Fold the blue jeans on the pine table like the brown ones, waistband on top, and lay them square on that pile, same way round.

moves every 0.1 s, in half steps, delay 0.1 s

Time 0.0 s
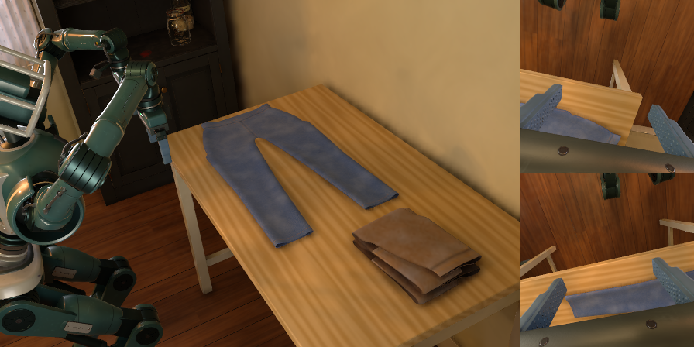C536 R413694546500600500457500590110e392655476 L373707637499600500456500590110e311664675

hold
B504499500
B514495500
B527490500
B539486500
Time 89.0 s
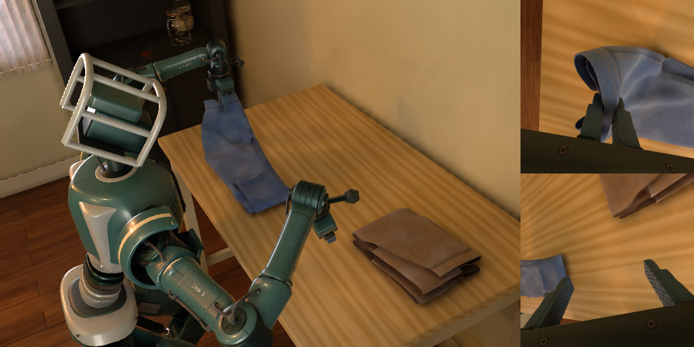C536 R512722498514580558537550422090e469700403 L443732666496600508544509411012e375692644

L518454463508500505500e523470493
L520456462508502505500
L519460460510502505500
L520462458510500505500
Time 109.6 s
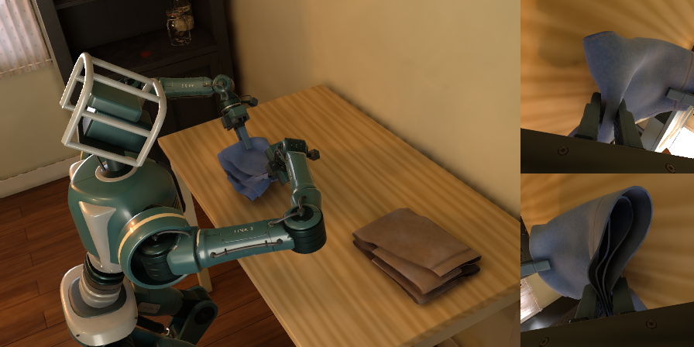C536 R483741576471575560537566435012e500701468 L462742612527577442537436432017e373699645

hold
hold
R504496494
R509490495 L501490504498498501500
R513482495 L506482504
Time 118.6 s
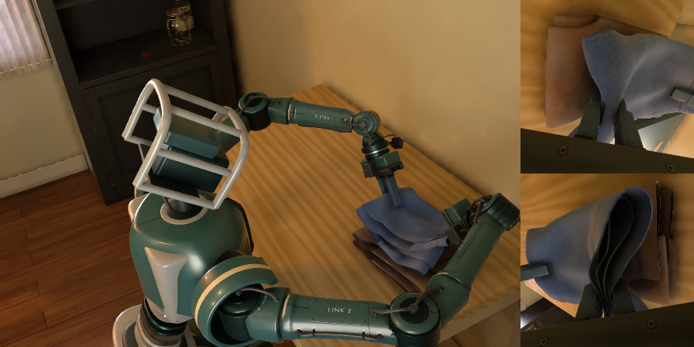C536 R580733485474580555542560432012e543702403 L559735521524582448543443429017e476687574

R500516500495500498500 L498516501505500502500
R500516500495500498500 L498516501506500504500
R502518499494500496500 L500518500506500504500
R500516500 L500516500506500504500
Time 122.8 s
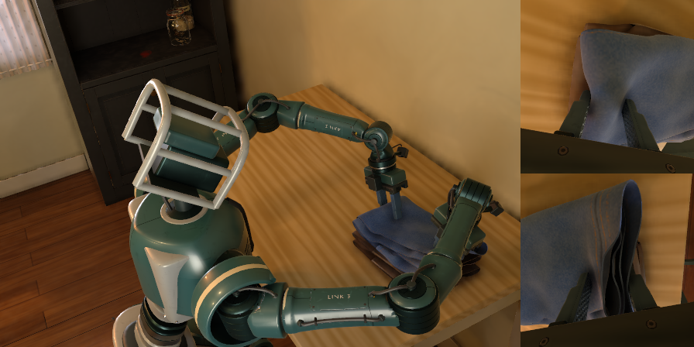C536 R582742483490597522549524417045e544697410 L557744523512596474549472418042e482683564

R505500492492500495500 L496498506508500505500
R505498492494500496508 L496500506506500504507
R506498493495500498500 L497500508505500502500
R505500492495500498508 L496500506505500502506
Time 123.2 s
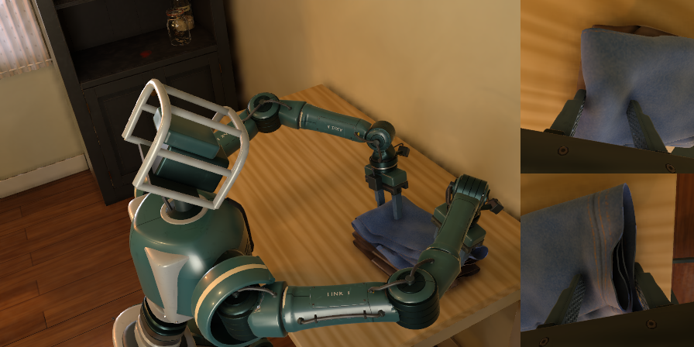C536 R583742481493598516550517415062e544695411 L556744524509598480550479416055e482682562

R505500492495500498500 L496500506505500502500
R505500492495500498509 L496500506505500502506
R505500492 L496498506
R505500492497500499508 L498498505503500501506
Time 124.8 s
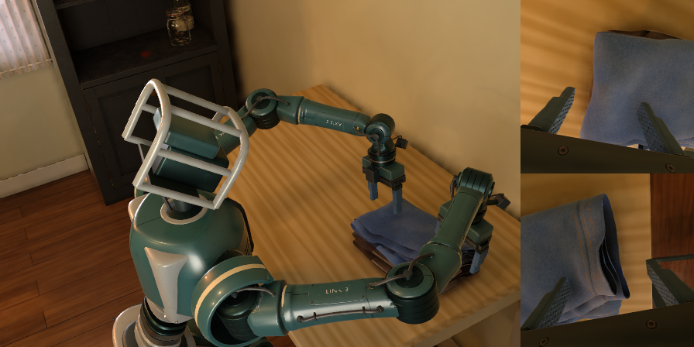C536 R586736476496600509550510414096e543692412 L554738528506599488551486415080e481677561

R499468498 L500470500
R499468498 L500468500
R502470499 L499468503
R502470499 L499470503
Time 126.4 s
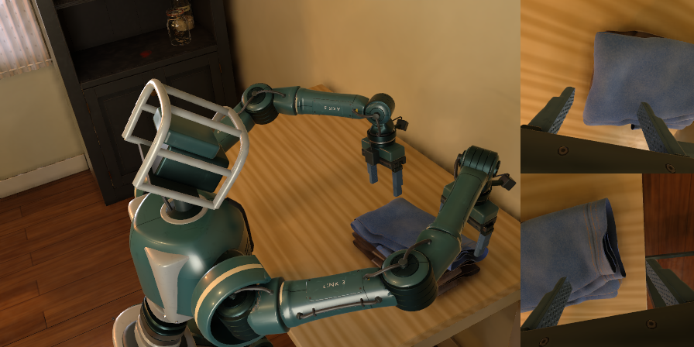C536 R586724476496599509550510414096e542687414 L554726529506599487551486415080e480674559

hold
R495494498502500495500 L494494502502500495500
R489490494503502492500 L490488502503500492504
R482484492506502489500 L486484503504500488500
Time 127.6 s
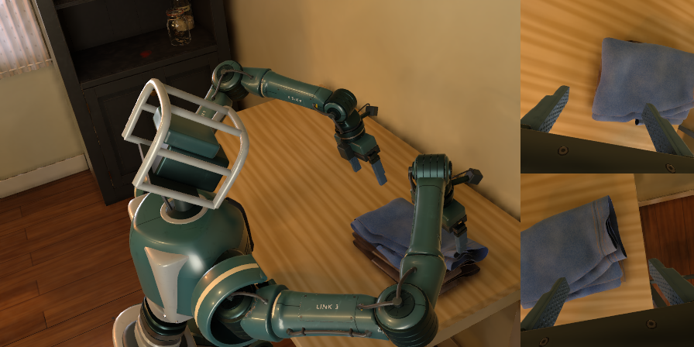C536 R573714471527594522548507412102e535684391 L543715530535594499547481414096e460659570

R465484492512504480503 L471482498509498479504
R467486493512504480500 L471484498508498477500
R466488494512504480500 L470486495508498476503
R464488495512504480500 L469488491508498476500
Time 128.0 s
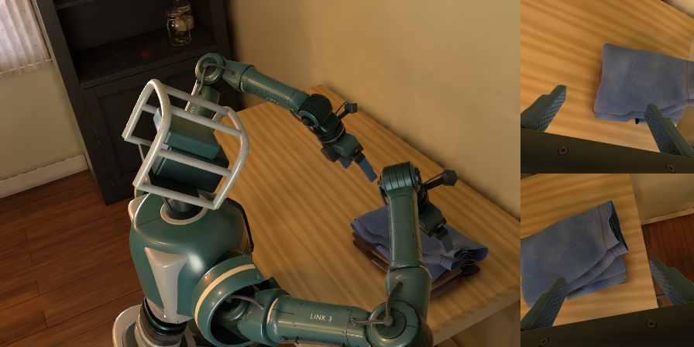C536 R567711470541587528546507411105e532685385 L538712529549587505546479413103e453655572

R464490495511506479504 L468490489508498476503
R464492495511506479500 L469492491508498477500
R464494497512504480500 L469494491508496477500
R467494498511502483500 L471496492509496479500
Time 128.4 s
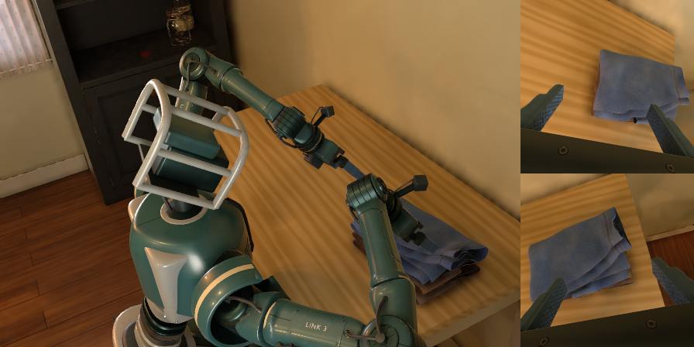C536 R558709469557575534543507410109e528686377 L530709527566574511543475413106e442649571

R471494496509502486500 L476496492508496482504
R478496498508502488500 L480496493505498485500
R482498498507502491500 L484496493505498490500
R489500500 L492498497502498495500
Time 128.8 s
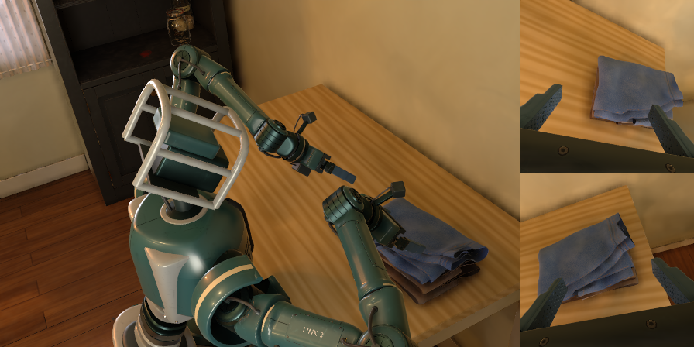C536 R552708469564567537543509410109e526687375 L525708525574565516541474413110e439646570

R497500499
L500500500
hold
hold
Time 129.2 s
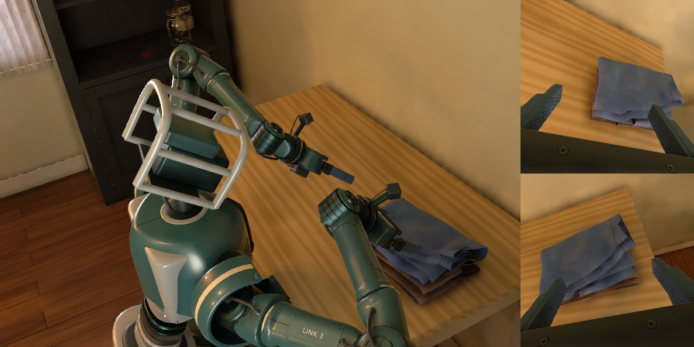C536 R552708468565567537543509410109e526687375 L525708525574565516542474413110e439646569

hold
hold
hold
hold
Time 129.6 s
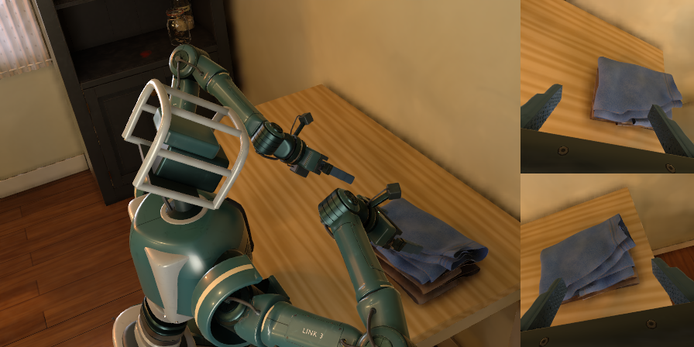C536 R552708468564567537543509410109e526687375 L525708525574565516542474413110e439646569

done
